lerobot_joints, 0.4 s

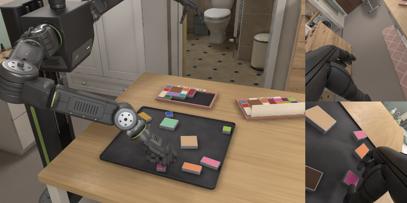R joints 101 73 -124 93 -106 31 -152, 543 -419 872, 0 -1 -100, 100 6 0, 20, tips 14 17 91, 14 62 92, 5 37 62, -8 34 55, -18 33 50. L joints 125 69 -113 105 77 -71 49, 539 359 1092, 0 0 -100, -98 -20 0, 81, tips 13 10 103, 18 -89 104, 3 -90 105, -11 -90 102, -24 -88 86. Torso joints 701. Base. Camera 704 -1089 1496, -22 83 -50, 97 23 -5
{"right_j1.pos": 100.8, "right_j2.pos": 72.6, "right_j3.pos": -124.3, "right_j4.pos": 92.8, "right_j5.pos": -105.9, "right_j6.pos": 31.3, "right_j7.pos": -152.2, "right_grip.pos": 24, "right_thumb_x.pos": 14.1, "right_thumb_y.pos": 17.1, "right_thumb_z.pos": 90.9, "right_index_x.pos": 13.9, "right_index_y.pos": 62.0, "right_index_z.pos": 91.8, "right_middle_x.pos": 5.3, "right_middle_y.pos": 36.8, "right_middle_z.pos": 62.1, "right_ring_x.pos": -7.9, "right_ring_y.pos": 33.7, "right_ring_z.pos": 55.3, "right_little_x.pos": -17.7, "right_little_y.pos": 32.9, "right_little_z.pos": 50.1, "left_j1.pos": 124.6, "left_j2.pos": 69.4, "left_j3.pos": -112.5, "left_j4.pos": 105.1, "left_j5.pos": 76.6, "left_j6.pos": -71.4, "left_j7.pos": 48.7, "left_grip.pos": 100, "left_thumb_x.pos": 12.7, "left_thumb_y.pos": 10.3, "left_thumb_z.pos": 103.3, "left_index_x.pos": 17.7, "left_index_y.pos": -89.0, "left_index_z.pos": 104.3, "left_middle_x.pos": 3.3, "left_middle_y.pos": -89.5, "left_middle_z.pos": 105.2, "left_ring_x.pos": -10.5, "left_ring_y.pos": -90.1, "left_ring_z.pos": 102.1, "left_little_x.pos": -23.7, "left_little_y.pos": -87.9, "left_little_z.pos": 85.7, "t1.pos": 701.1, "forward.pos": 0.0, "left.pos": 0.0, "turn_left.pos": 0.0}

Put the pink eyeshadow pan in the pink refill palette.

{"right_j1.pos": 98.5, "right_j2.pos": 71.7, "right_j3.pos": -124.6, "right_j4.pos": 91.6, "right_j5.pos": -107.5, "right_j6.pos": 28.9, "right_j7.pos": -150.6, "right_grip.pos": 24, "right_thumb_x.pos": 14.1, "right_thumb_y.pos": 17.9, "right_thumb_z.pos": 90.4, "right_index_x.pos": 13.9, "right_index_y.pos": 62.1, "right_index_z.pos": 91.8, "right_middle_x.pos": 5.3, "right_middle_y.pos": 36.8, "right_middle_z.pos": 61.9, "right_ring_x.pos": -7.9, "right_ring_y.pos": 33.6, "right_ring_z.pos": 54.8, "right_little_x.pos": -17.2, "right_little_y.pos": 33.0, "right_little_z.pos": 49.7, "left_j1.pos": 124.6, "left_j2.pos": 69.4, "left_j3.pos": -112.5, "left_j4.pos": 105.1, "left_j5.pos": 76.6, "left_j6.pos": -71.4, "left_j7.pos": 48.7, "left_grip.pos": 100, "left_thumb_x.pos": 12.7, "left_thumb_y.pos": 10.3, "left_thumb_z.pos": 103.3, "left_index_x.pos": 17.7, "left_index_y.pos": -89.0, "left_index_z.pos": 104.3, "left_middle_x.pos": 3.3, "left_middle_y.pos": -89.5, "left_middle_z.pos": 105.2, "left_ring_x.pos": -10.5, "left_ring_y.pos": -90.1, "left_ring_z.pos": 102.1, "left_little_x.pos": -23.7, "left_little_y.pos": -87.9, "left_little_z.pos": 85.7, "t1.pos": 701.2, "forward.pos": -0.2, "left.pos": 0.1, "turn_left.pos": 0.0}
